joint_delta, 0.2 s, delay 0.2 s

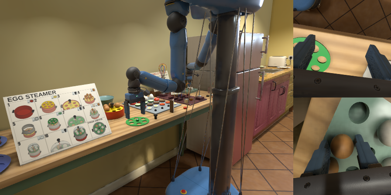R joints 33 38 47 0 -84 -72, 553 -519 36, 0 0 -100, -64 77 0, 47. L joints 82 -6 122 0 -115 -82, 121 513 107, 0 1 -100, 0 100 1, 94. Torso joints 809. Base. Camera -666 1062 446, 75 -61 -25, -64 -77 -5

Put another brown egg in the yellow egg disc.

R500500500500499500485 B500500500
